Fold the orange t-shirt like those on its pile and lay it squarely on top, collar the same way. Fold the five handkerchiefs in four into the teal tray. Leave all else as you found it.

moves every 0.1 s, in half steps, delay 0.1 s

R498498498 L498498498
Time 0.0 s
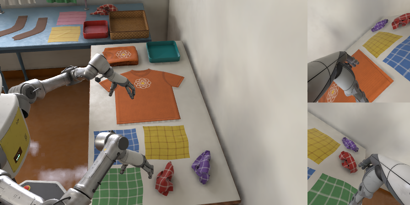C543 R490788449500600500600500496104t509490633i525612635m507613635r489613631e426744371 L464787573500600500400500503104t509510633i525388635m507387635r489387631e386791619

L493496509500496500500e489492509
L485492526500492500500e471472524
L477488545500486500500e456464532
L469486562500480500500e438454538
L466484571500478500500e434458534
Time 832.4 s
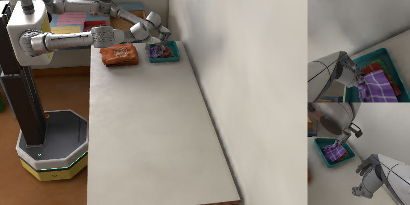C543 R508781667500600500585500552044t514521634i525581636m507581635r488581631e444699580 L526800729486599504414490450000t517458635i527446636m505447636r489449632e425740743

L516512502499500494500t503474489
L512508503499500494500t503474489
L504504500t503474489
Lt503474489
Lt503474489
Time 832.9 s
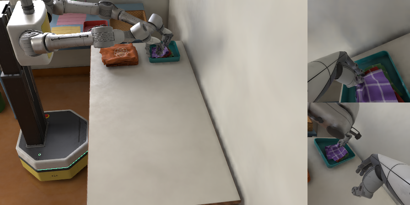C543 R508781667500600500585500552044t514521634i525581636m507581635r488581631e444699580 L531804729490599503413493451000t517458635i527446636m505447636r489449632e426743739

Lt503474489
Lt503474489
Lt503474489
Lt503474489
L496498500t503474489
Lt503474489
Lt503474489
Lt503474489
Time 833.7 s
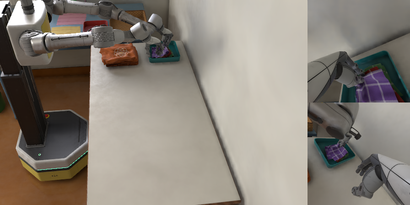C543 R508781667500600500585500552044t514521634i525581636m507581635r488581631e444699580 L531804730490599503413493451000t517458635i527446636m505447636r489449632e426743739

Lt503474489
Lt503475490i494514494m501507496r500499500
L498496500500500498500t501487494i497504498m501499498r500492500
L502496502500500496500t499504498i499490500m501486499r500480502
L502498502500500496500t498514499i500482500m500484500r500479500
L502498502500500496500t497518500i500480500m500483500
L502496502501500496500t498513501i499487499m500490500
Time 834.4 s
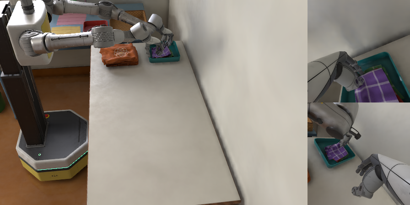C543 R508781667500600500585500552044t514521634i525581636m507581635r488581631e444699580 L532804730493600502413495451015t516465634i525433636m506433635r489430632e426743739

L500496502501500496500t499504500i500497499
L500496502
L500496502500502496500t500499500
L502496500
L500498502501500496500
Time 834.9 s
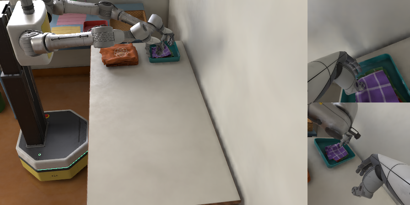C543 R508781667500600500585500552044t514521634i525581636m507581635r488581631e444699580 L534804731496600503413498451030t515472634i525426635m506426635r489426632e426744739

L500496502501500496500
L500496502501502496500
L500496500500502496500
L500494502500502496500
L502488502500502496500
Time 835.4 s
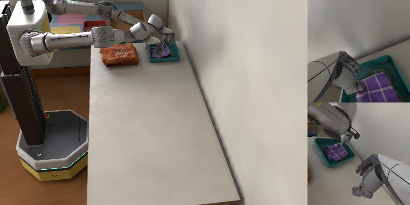C543 R508781667500600500585500552044t514521634i525581636m507581635r488581631e444699580 L535803731500600504412501452030t515472634i525426635m506426635r489426632e425744740

L502480502500502496500
L502470502499504494500
L500466504497506492500e500486514
L497466504498508496500e498482514
L493466505500510500500
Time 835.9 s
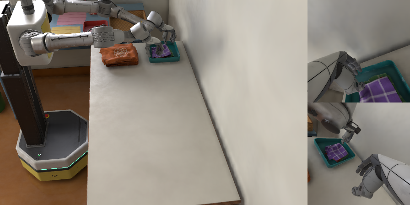C543 R508781667500600500585500552044t514521634i525581636m507581635r488581631e444699580 L537797732504600502410505456030t515472634i525426635m506426635r489426632e425742744

L488468503500512500500
L482470504498512500500
L476472503498512502500
L474474503498512502500
L476480503498510502500
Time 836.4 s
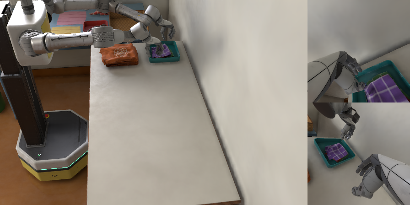C543 R508781667500600500585500552044t514521634i525581636m507581635r488581631e444699580 L533789733504600502406504466030t515472634i525426635m506426635r489426632e422737752

L480486502500506502500
L488490499
hold
hold
hold
hold
